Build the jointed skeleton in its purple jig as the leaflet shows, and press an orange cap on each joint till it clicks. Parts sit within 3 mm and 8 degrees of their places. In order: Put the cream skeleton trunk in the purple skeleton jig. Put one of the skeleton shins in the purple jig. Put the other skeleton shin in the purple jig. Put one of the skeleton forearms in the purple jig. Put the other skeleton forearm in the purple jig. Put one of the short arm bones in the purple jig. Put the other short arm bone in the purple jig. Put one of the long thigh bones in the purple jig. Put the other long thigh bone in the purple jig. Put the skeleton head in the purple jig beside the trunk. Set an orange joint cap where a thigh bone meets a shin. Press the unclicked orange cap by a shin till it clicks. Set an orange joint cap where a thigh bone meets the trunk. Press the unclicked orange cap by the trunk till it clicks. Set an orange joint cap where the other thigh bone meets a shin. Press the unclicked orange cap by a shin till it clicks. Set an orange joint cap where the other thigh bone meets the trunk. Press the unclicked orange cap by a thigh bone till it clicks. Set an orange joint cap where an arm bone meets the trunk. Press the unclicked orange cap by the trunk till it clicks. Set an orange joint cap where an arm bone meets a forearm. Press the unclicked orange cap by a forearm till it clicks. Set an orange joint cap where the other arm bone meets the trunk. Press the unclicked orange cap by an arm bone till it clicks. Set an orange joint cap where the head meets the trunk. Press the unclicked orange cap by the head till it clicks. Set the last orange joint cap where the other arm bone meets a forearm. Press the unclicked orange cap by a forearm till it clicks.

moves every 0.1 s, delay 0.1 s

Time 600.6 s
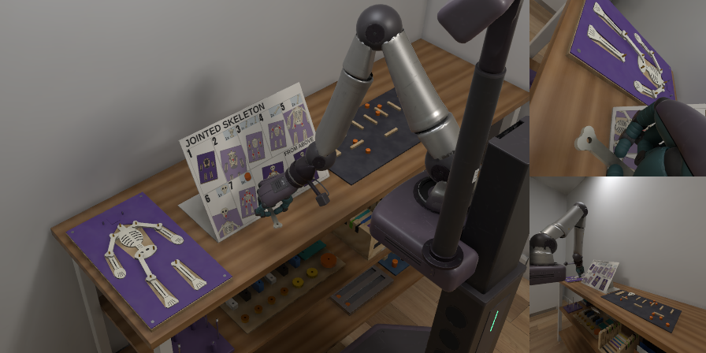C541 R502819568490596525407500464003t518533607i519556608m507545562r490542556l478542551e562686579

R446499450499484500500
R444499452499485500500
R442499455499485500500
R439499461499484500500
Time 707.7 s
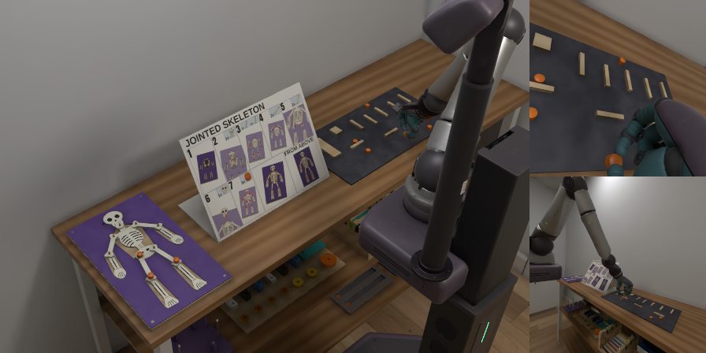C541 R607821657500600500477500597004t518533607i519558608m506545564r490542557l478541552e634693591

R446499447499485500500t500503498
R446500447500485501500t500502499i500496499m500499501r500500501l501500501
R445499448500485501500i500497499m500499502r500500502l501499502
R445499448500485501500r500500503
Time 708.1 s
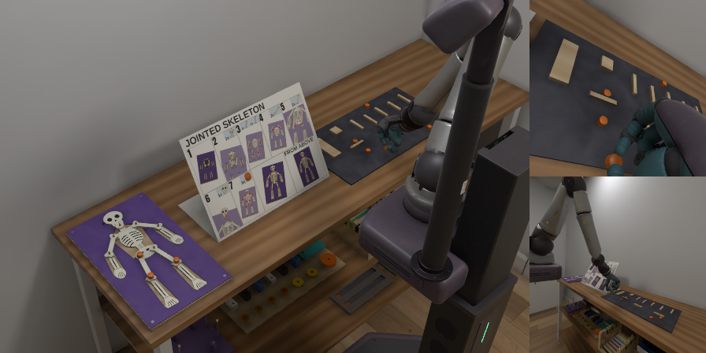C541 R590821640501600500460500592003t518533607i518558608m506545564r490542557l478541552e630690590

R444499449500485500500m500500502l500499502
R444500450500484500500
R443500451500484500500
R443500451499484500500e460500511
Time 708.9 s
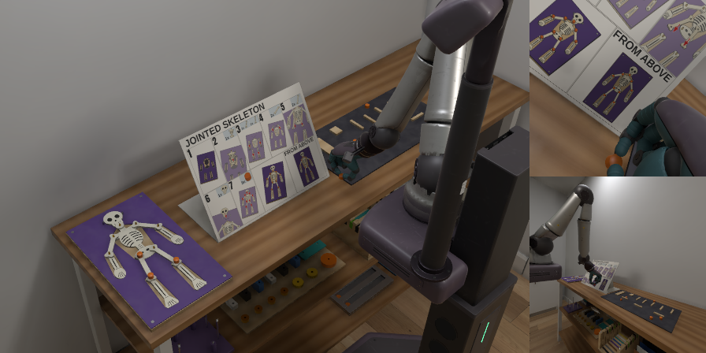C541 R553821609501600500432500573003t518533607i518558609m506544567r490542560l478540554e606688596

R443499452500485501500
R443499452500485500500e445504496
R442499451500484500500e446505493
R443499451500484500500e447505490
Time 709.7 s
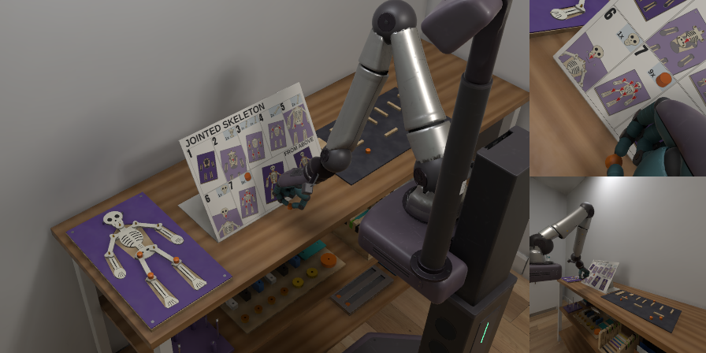C541 R516821578501600500411500546003t518533607i518558609m506544567r490542560l478540554e571690592

R441499455500485501500
R440499457499485501500
R438499460499485500500e462509474
R436499463500485500500
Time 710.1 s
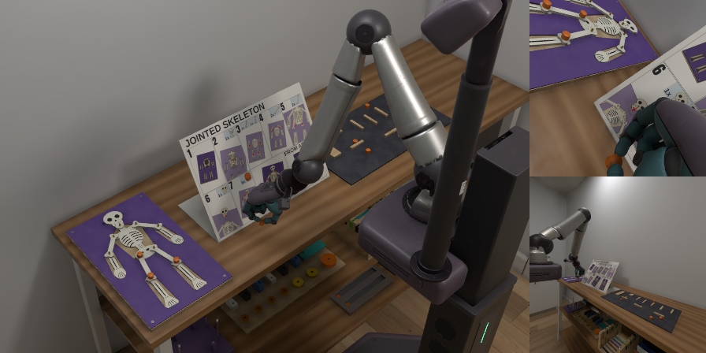C541 R496821564500600500405500530003t518533607i518558609m506544567r490542560l478540554e557692584

R434499467500485501500
R432499472500485501500t500503498i501496498
R430499480500485501500
R429499488500484501500m500500499r500500499l501501499
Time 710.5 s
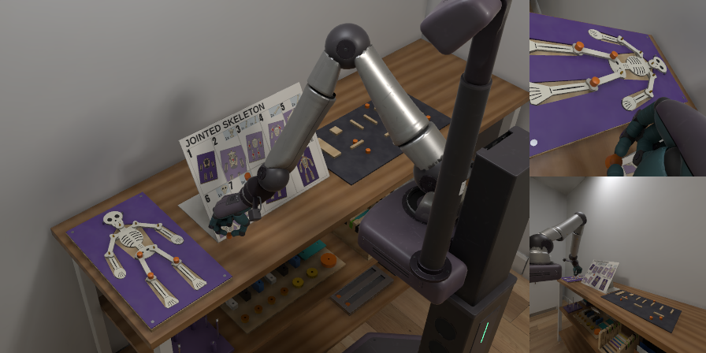C541 R475821553501600500401501514003t518533607i518558609m506544567r490542560l478540554e545695574

R428498498500484501500t500504497i501495497m500500498r500500498
R427497506500485501500l500501498
R428497512500486502500t500504498m500501498r500501498e463533445
R431499516500488501500e466543466
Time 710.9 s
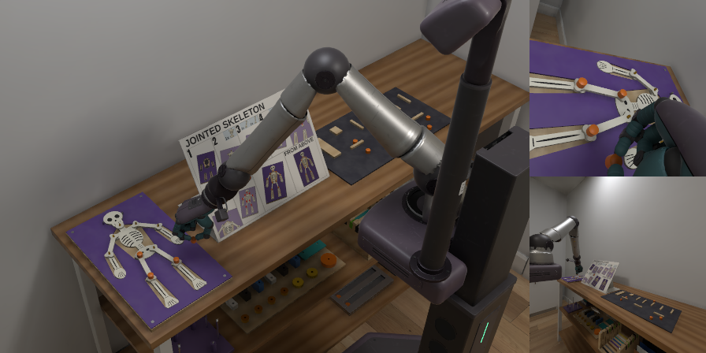C541 R452822551501600500400501497003t517533607i519558609m506544565r490542558l479541553e532700554

R442506517501491501500e469547485
R453513515501494500500
R469518509
R483519505500499501500
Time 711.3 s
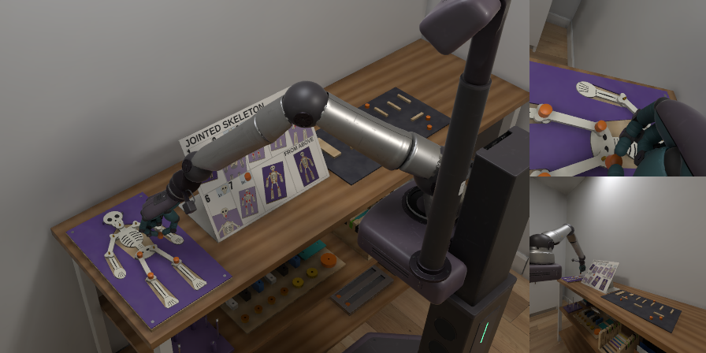C541 R431823556501600500401501485003t517533607i519558608m506545564r490543557l478541552e522714545

R493514503
Rt500502498i500496498
Ri500497499m500499502r500499501l501500501
R501500500r500499502l501499502
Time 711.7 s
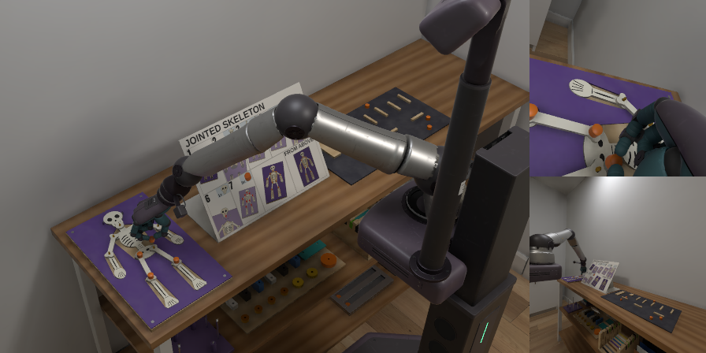C541 R426829557500600500401500484003t517533607i518558608m506545564r490543557l478541552e519721546

Rm500499503r500499502
hold
hold
R502499500
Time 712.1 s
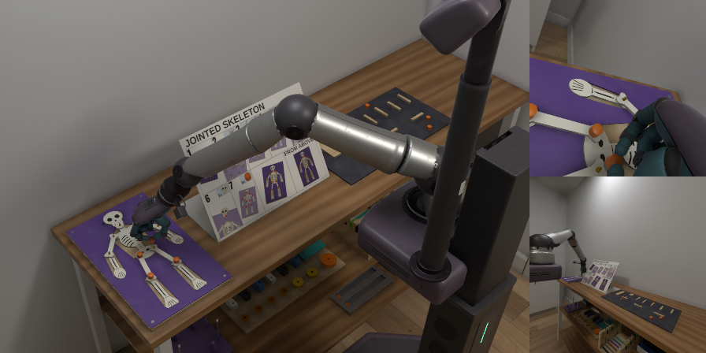C541 R426829557500600500401500485003t517533606i518558609m506544567r490542559l479540554e519721546

R503499501
hold
hold
hold
hold
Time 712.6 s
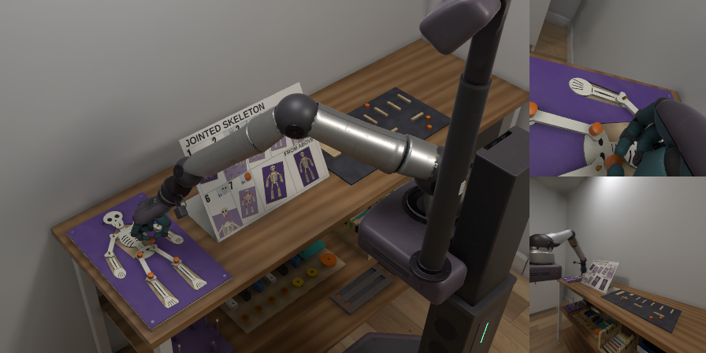C541 R426829557500600500401500485003t517533606i518558609m506544567r490542559l479540554e519721546

R502500500500500499500
R502501500500500498500
R502503499500500496500
R501504498500499494500
R501504498500499492500
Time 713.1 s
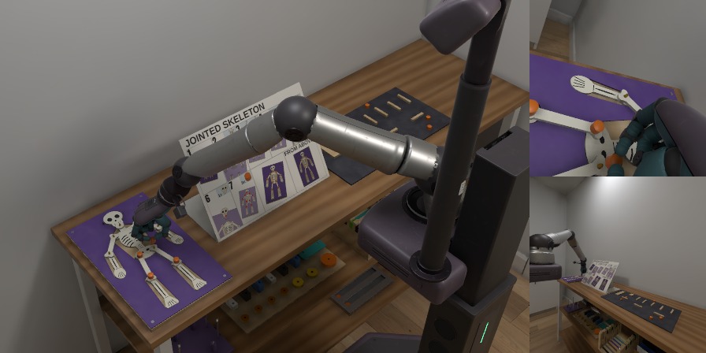C541 R427830557503600500401503485003t517533606i518558609m506544567r490542559l479540554e518722545

R502505499501499492500
R502507499501500494500
R502509499
R502509500
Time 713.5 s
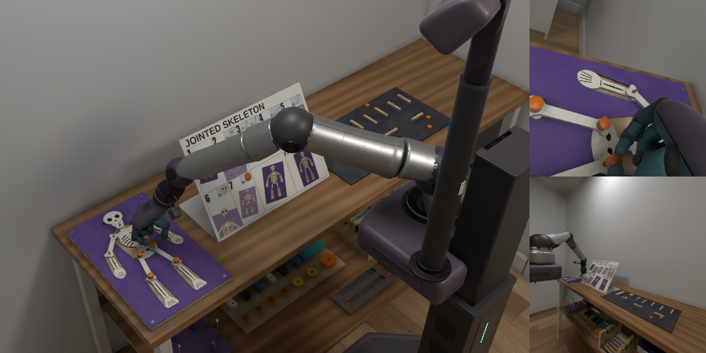C541 R427832557511599501402511484003t517533606i518558609m506544567r490542559l479540554e517726541

R501507500
hold
hold
hold
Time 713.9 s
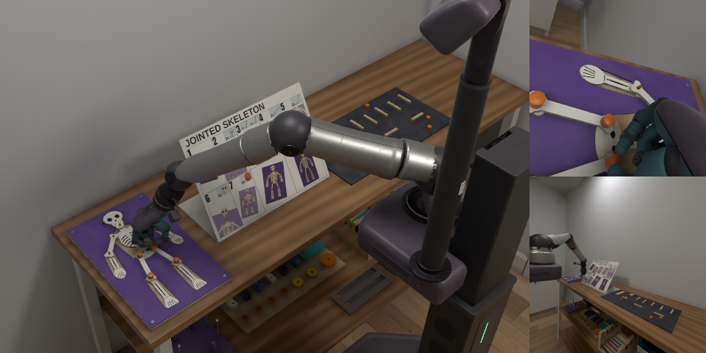C541 R427834557511599501402511484003t517533606i518558609m506544567r490542559l479540554e516728541

hold
Rt501501499m500500501r500500501l500500501
Rt500501500i500499500r500500501l500500501
Rt500499500i500501500m500500499r500500499l500500499
Rt500496501i500503500m500500499r500500499l500500499
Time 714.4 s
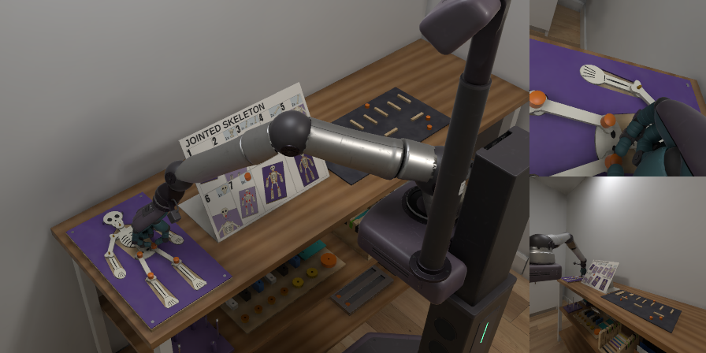C541 R427834557511599501402511484003t518533607i518558609m506544568r490542560l478540555e516729541

Rt500494501i500505499
Rt500497499i499506499m500500502r500500502l500500502
Rt500500499m500500505
Rm500500506
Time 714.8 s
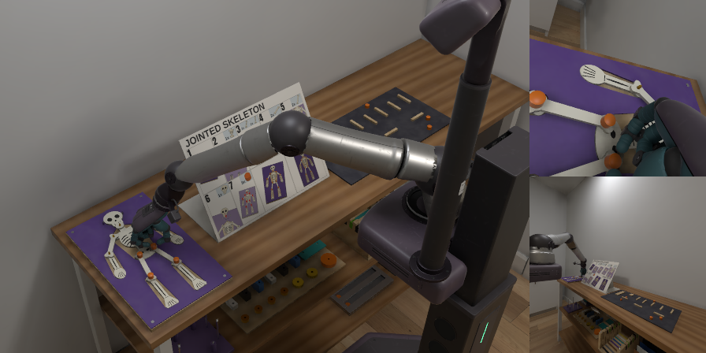C541 R427834557511599501402511484010t517528607i518563608m506544567r490542560l478540554e516729541

Rm500500505r500500502l500500502
Ri500499500m500500502
R502498500m500500501r500500502
Rm500500501r500500502l500500502
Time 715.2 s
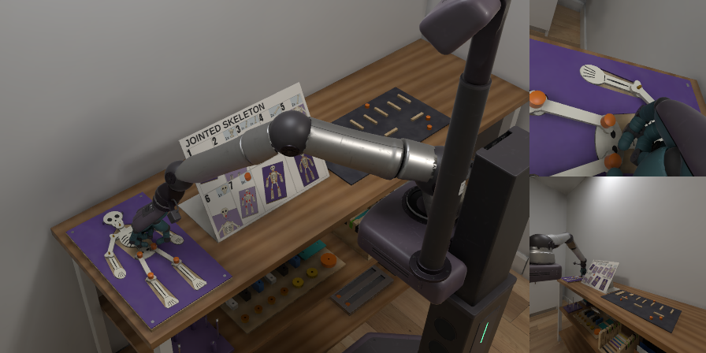C541 R427834557511599501402511484010t517530606i517565608m506543573r490542562l478540557e516729541

hold
R501497500r500500502l501500501
R501495500500500501500r500499501l501500501
R501494500499500503500r500499501l501499501
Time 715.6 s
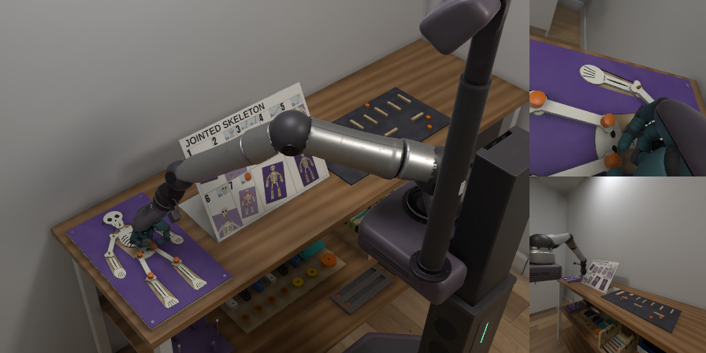C541 R427834557511599501402511484009t517530606i517565608m506543574r490542565l478540559e516728541

R502495500499500506500
R503495500499500508500r500499501
R502495500500500508500
R502496499500500507500
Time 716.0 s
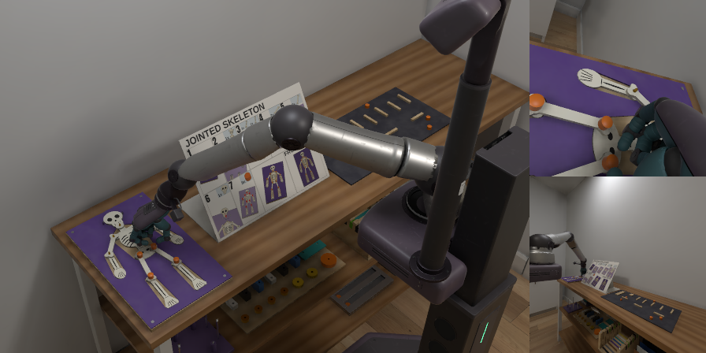C541 R427833557506600500401506484009t517530606i517564608m506543574r490540566l479539560e517725544

R501497500500500505500
hold
hold
hold
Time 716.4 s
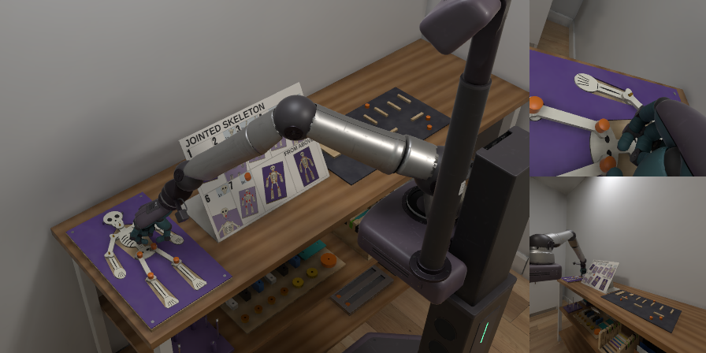C541 R427832557500600500401500484009t517530606i517564608m506543574r490540566l479539560e518723548

hold
R502499499t500505500i501495500
R502500499
Ri501495500
Ri500495500
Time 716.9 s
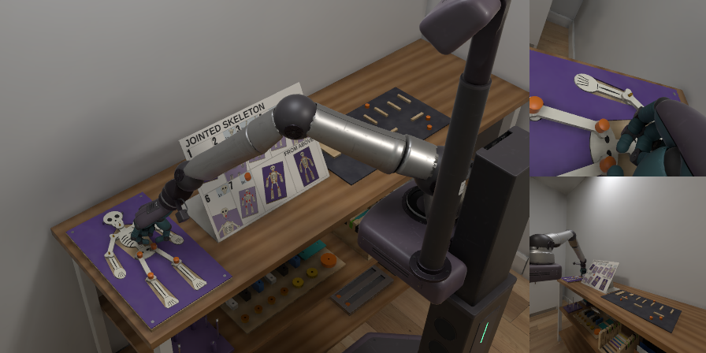C541 R427832557500600500401500484004t517533606i518561608m506543574r490540566l479539560e518723548

R502500500t500501500i500495500
R502501500t500501500i500495500
Rt500502500i501494499
R501501500t500503500
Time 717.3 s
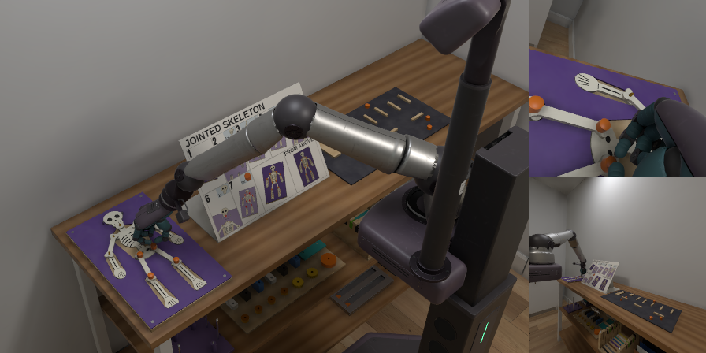C541 R427832557500600500401500484000t517535606i519556608m506543574r490540566l479539560e518723548

R501501500t500503500
R501501500t500503500
R502503500t500504500
R502505500t500505500
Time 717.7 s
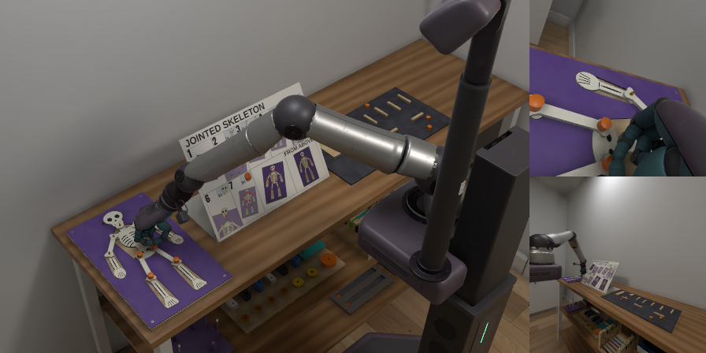C541 R427833557500600500401500484000t517538607i519552608m506543574r490540566l479539560e518723548

R502509500t500502498i500498499
R502512499t501505497i501494497m500500498r500501498l500500498
R503516499t502512492i503487492m500500497r500500497
R504519500t503519488i504482488m500500497r500500497l501500497
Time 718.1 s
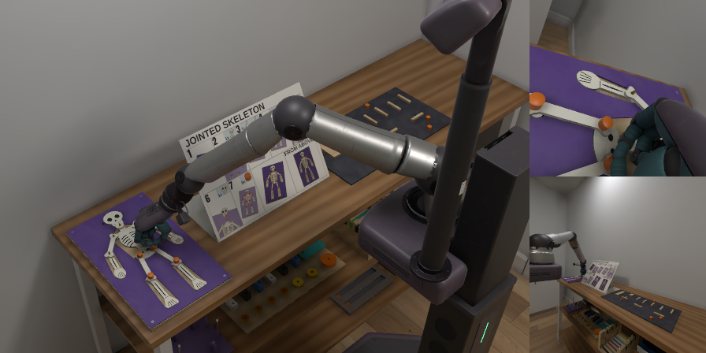C541 R427834557499600500401499484000t517540605i519551606m506543574r490540566l479539559e518724549

R505520500t504519487i504482487m500500497r500500497
Ri504482488m500500497r500500497l501501497
R505517500m500500497r500500497
R504513500t504520489m500500497r500500497l500500498e498507497
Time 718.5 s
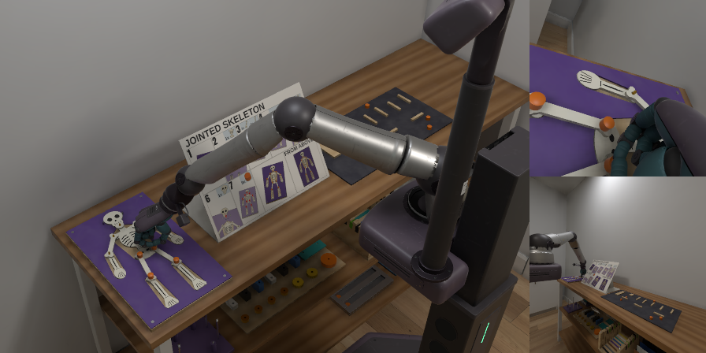C541 R426835557498600500401498484000t517540604i520551605m506543570r490540562l479539556e517726550

R504507500m500500497r500500497l500500498
R504501500m500500497l500500498
R504496500m500500497r499501498l500501498
R503491500t504519487m500501498
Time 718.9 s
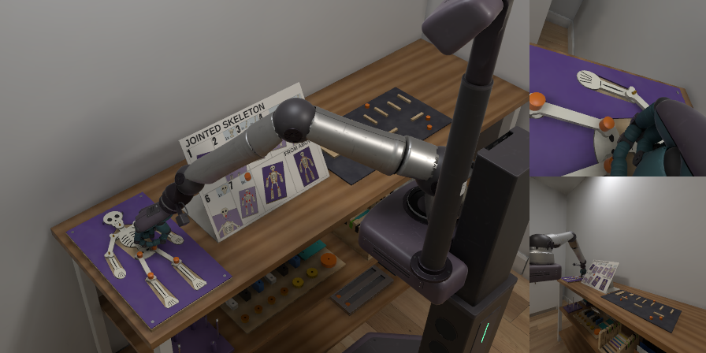C541 R426835557499600500401499484000t517541605i520551606m506543566r491540559l479540553e518725548

R503488501m500501498r500501499l500501499
R502487501t504520486i504482486r500501499l500501499
R502490500m500501499r500501499
Rr500501499l500501499
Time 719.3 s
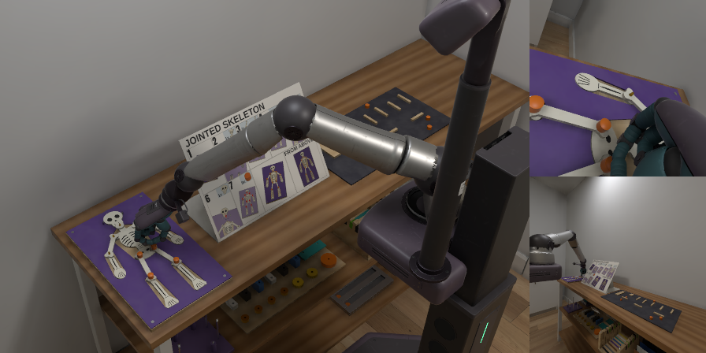C541 R427832557500600500401500484000t517541606i519550607m507544563r490541557l479541552e518723548

Rr500501499
Rr500501499
hold
Rt504518487i504483487m500500499r499501499l500500499
R501494500t503515489i503487489m500500499r499501500l501500500
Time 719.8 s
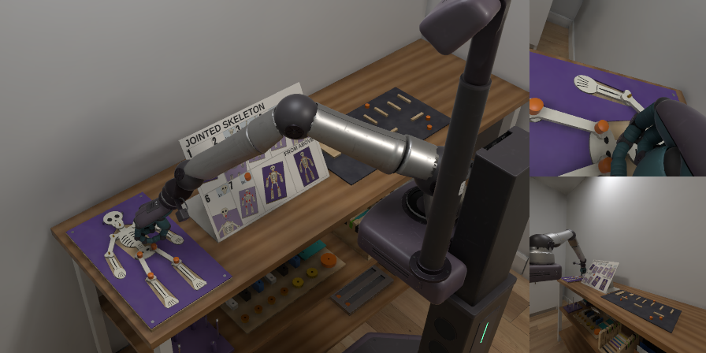C541 R427831557500600500401500484000t517541606i520550607m507545563r490543556l478542551e519722547

R501486500t501504496i501498496m500499504r500498502l501498502
R506476498500501500500t500490500i499512500m500499506r500498506l501497505
R516469493500502500500t500485501i498517501m500499510r500498509l501498506
R530469487500506500500m500499508l500499505
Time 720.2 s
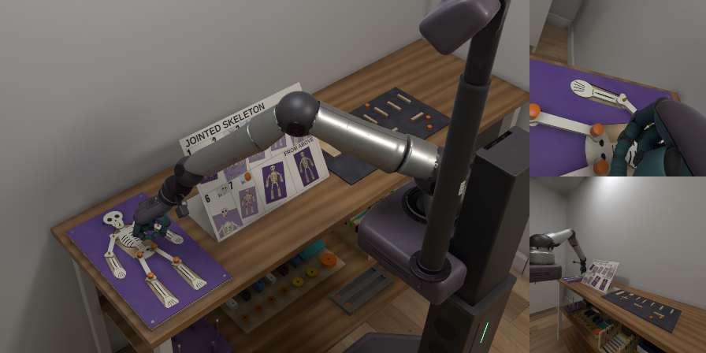C541 R427827556500600500401500485000t517537605i519556606m507544567r490541560l479539554e520720547

R546476480500511500500m500500506
R558485480500516500500t500498500r500500502l500500502
R566493489500520500500
R570497502500523500500i500499500l501500502
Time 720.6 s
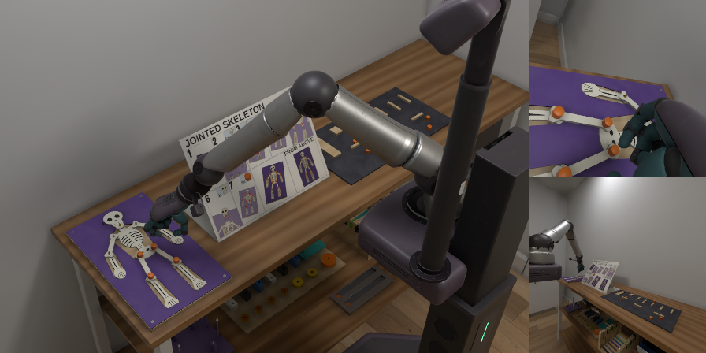C541 R441819551499600499400499497014t517527606i518568608m507544574r490540565l478539558e527705544

R571499514500525499500e532472544
R570500522501525499500t500501500l500500501e530478542
R568500527501525499500i500499500e528481533
R565500531501525500500e525484524
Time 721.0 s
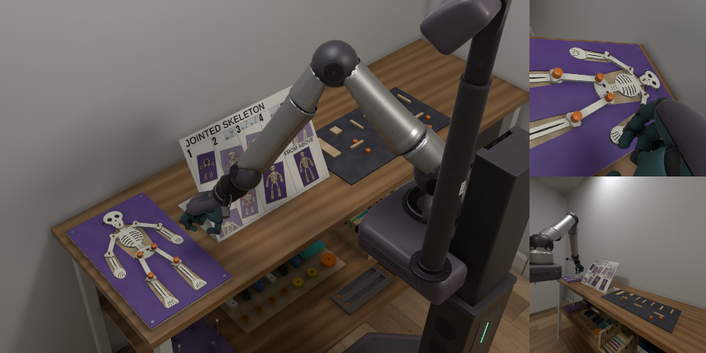C541 R463819555499600500403499524014t517527606i518567608m507544574r490540566l479539560e538695557

R563499534500525500500
R562499537500525500500
R561500539500525500500
R560500540500525500500
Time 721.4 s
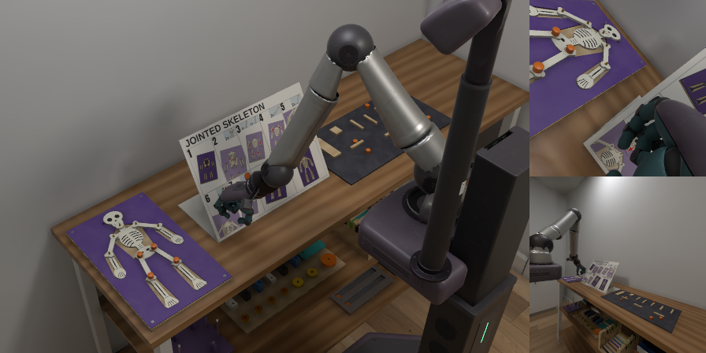C541 R483819566499600500414499550013t517527606i518566608m507544574r490540566l478539560e546690564

R560500541500525500500
R560499542500525499500
R560500542500525499500
R559500541500525499500
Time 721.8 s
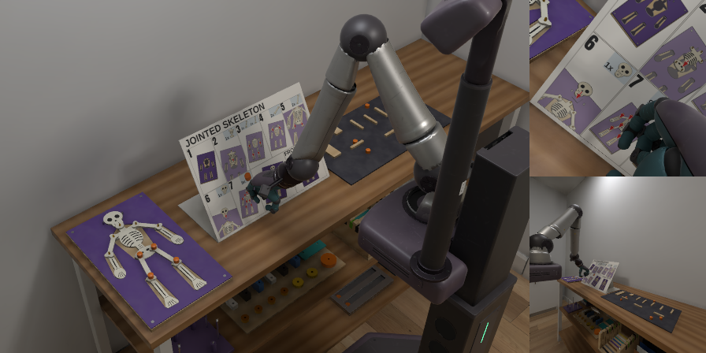C541 R502819580499600500431499572013t517527606i518566608m507544574r490540566l478539560e553686568

R559500541500526500500e520494514
R559499541500526500500
R560499542500526500500
R560500542500525500500
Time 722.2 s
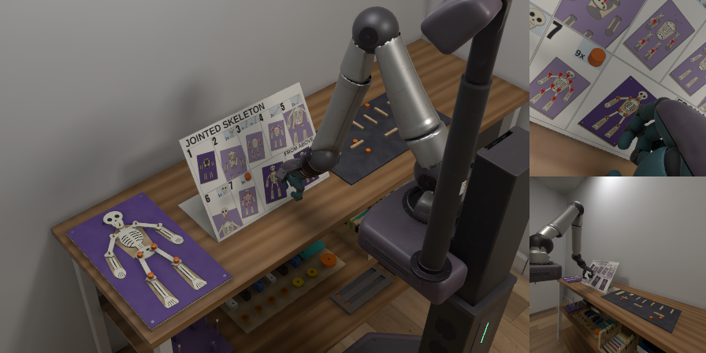C541 R521819593499600500454499589013t517527606i518566608m507544574r490540566l478539560e560684572

R559500542500525500500
R559500541500525500500
R559500541500525499500
R560500541500525499500
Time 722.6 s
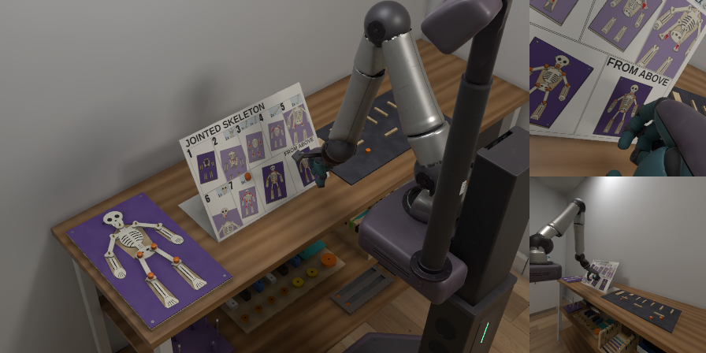C541 R539819607499600500480500598013t517527606i518566608m507544574r490540566l478539560e566682577

R560499541500525499500
R559499541501526500500
R559499541501526500500e519501514
R559500541500525500500
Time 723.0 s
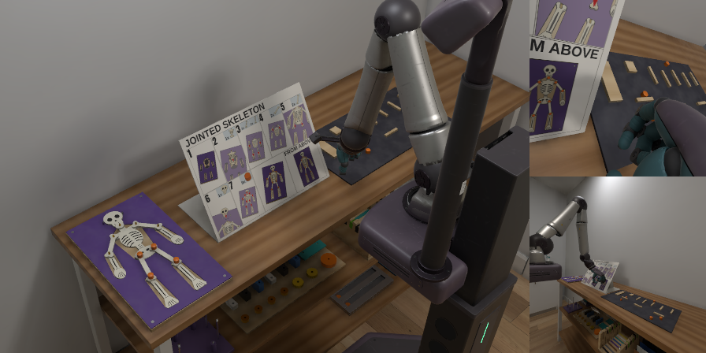C541 R558819620499600500509500600013t517527606i518566608m507544574r490540566l478539560e572682580

R559500541500525500500
R560500541500525500500
R559499541500525500500
R559499542500525499500
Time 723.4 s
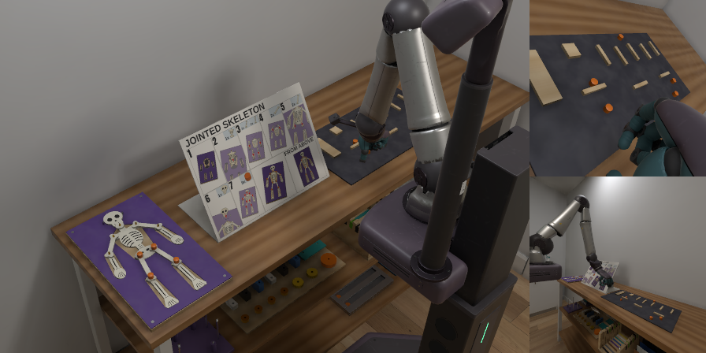C541 R577820634499600500536500593013t517527606i518566608m507544574r490540566l478539560e578683585

R559499542500525499500
R558500542501525500500e507513520
R558501542501525500500e512514523
R557502543501525500500
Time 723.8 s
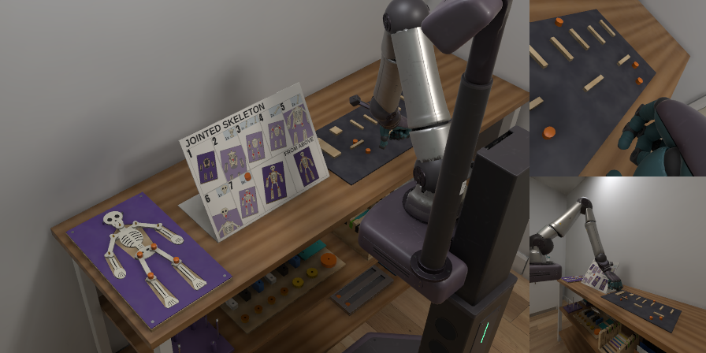C541 R595820647499600500561500579013t517527606i518566608m507544574r490540566l478539560e579686590

R556503544500525500500
R555505545500526500500
R554508546500526500500
R551511547500525500500
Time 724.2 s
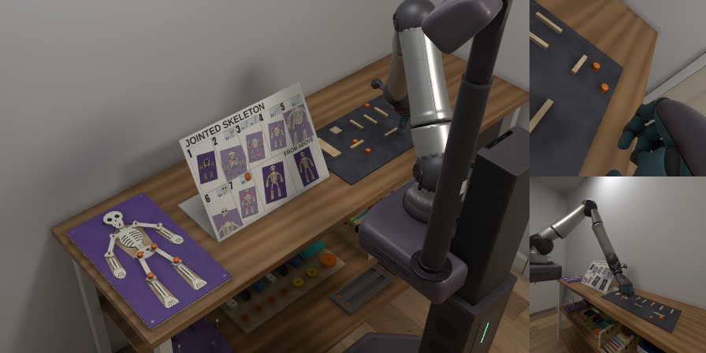C541 R613821662499600500581500559013t517527606i518566608m507544574r490540566l478539560e587692599

R548514548500523500500
R541517546500519500500
R533518542500513500500
R524518535500508500500
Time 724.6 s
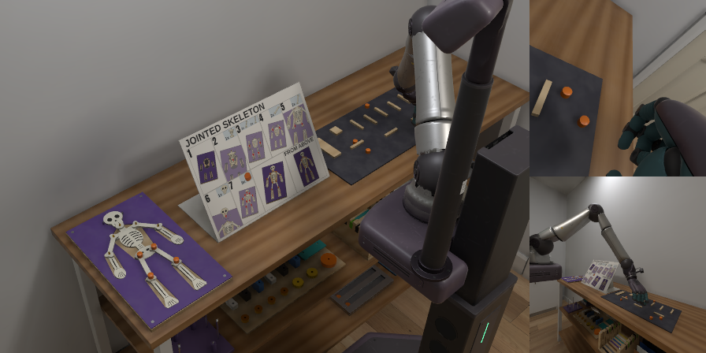C541 R628826678499600500593501538013t517527606i518566608m507544574r490540566l478539560e598702610

R516516528501504500500
R509511519501502500500
R504506510
hold
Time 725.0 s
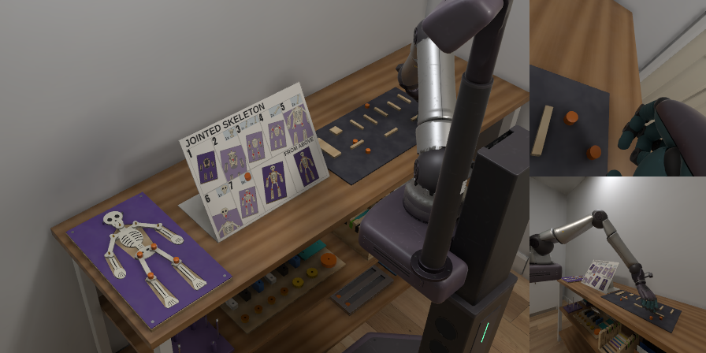C541 R633831687499600500594501533013t517527606i518566608m507544574r490540566l478539560e604712616

hold
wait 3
R499499498
R498499498
hold
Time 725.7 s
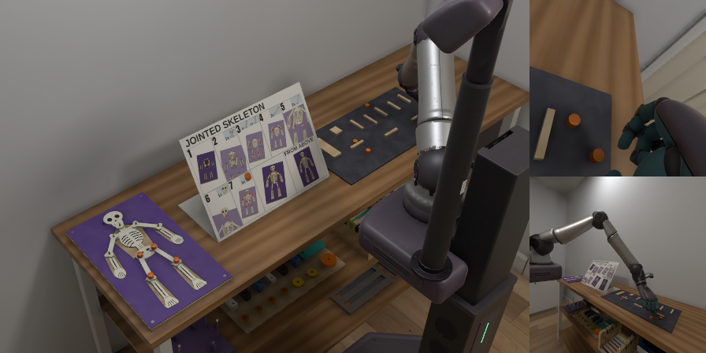C541 R634831687499600500594501533013t517527606i518566608m507544574r490540566l478539560e604714617

hold
hold
R502502501
R504505504
R506511507
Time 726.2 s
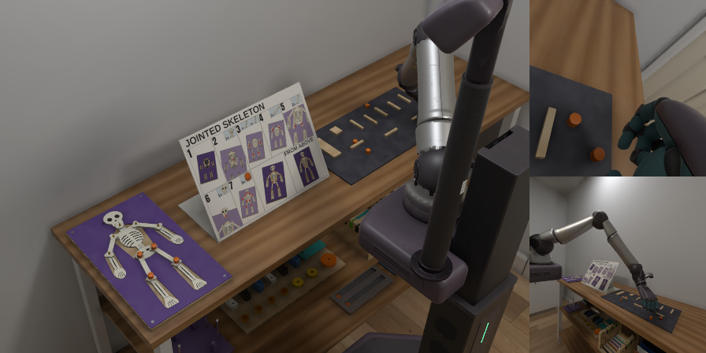C541 R633831688499600500594500533013t517527606i518566608m507544574r490540566l478539560e604714617

R507515508500501499500e499519509
R505518506
R503517503
R500513500500500500500
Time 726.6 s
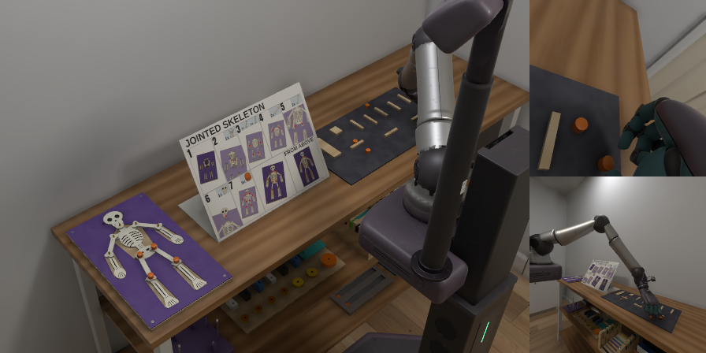C541 R635836690500600500595500532013t517527606i518566608m507544574r490540566l478539560e604719619

R500509499
hold
R500502499
hold
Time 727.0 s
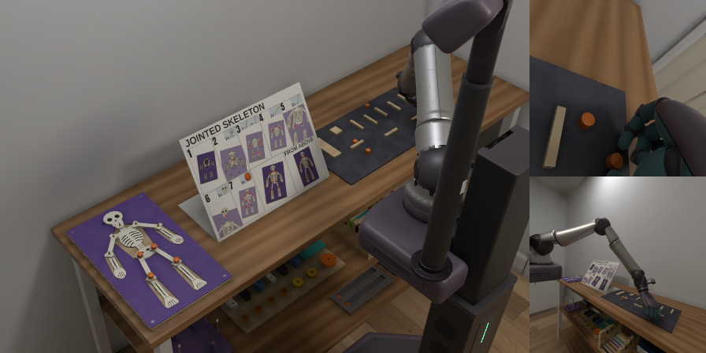C541 R635840690500600500595500532013t517527606i518566608m507544574r490540566l478539560e604722620

hold
Rt500504500i500495500
hold
Rt500504500i500495500
Rt500503500i500495500
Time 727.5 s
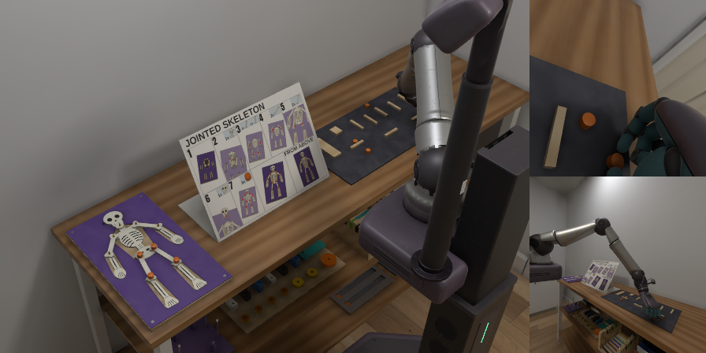C541 R635840690500600500595500532007t517531606i518562608m507544574r490540566l478539560e604722620

Ri501495500
Rt500502500i501495500
Rt500499499i500499499
Rt501502498i501498498m500500497r500500498l501500498
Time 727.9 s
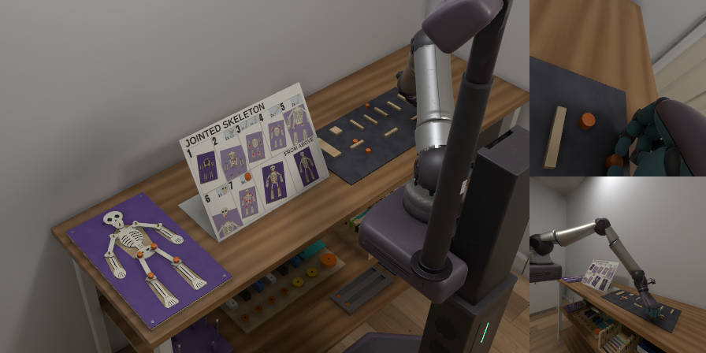C541 R635840690500600500595500532004t517532607i519558608m507544574r490540566l478539560e604722620

R500498499i500498498r500500497
R500492499t501504499i501497499m500500497l501500497
R500484498t500503499i500496499m500500497r500500497
R498472496500499500500i501495498m500500497r500500497l501500497
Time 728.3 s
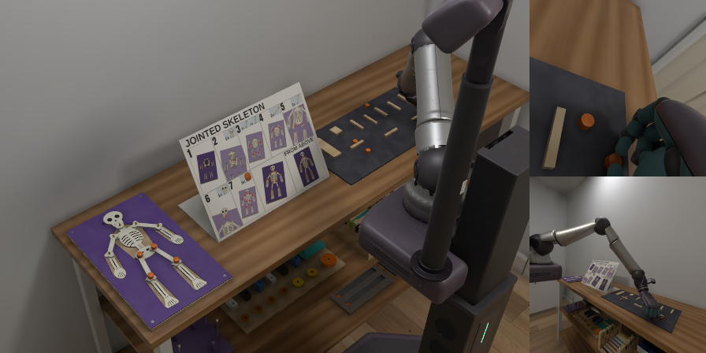C541 R635839690500600500595500532003t518533606i519558608m507544571r490540563l479539557e604722620

R494462492500498500500t500504498m500500497
R485457482500496500500i501495498m500500497r500500497l500501498
R474459470500493500500e483453474
R464469458500489500500m500500497r500501497l500501498
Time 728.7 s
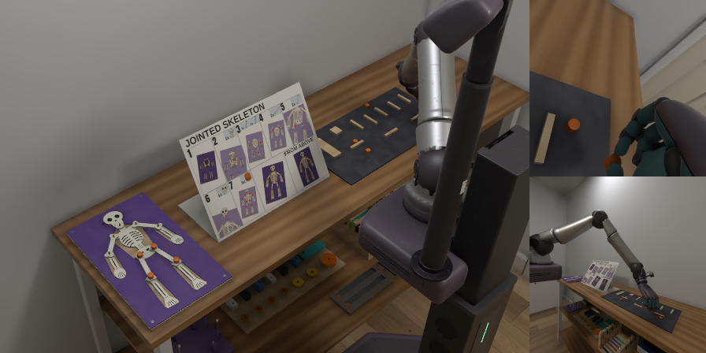C541 R633827687500600500594500535003t518533606i519558608m507544567r490540560l479540554e604713616

R456481450500486500500
R453491445500484500500
R451496443500483500500m500501498r500501499l500501499
R451499442500482500500
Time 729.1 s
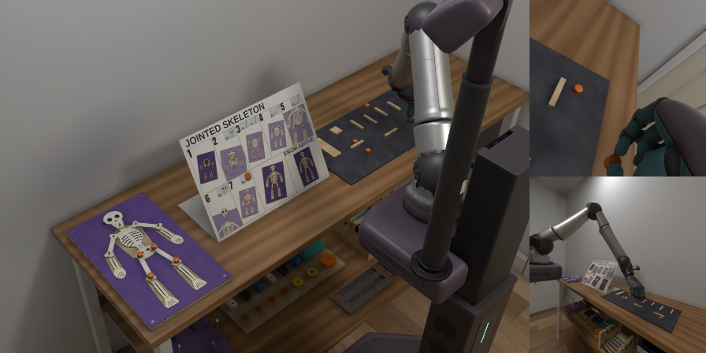C541 R619821672500600501587499549003t518533607i519558608m507544565r490541558l479540552e595699607

R450500442499482500500
R450500443499482500500r499501499e461481470
R450499444499482500500
R449499444499482501500
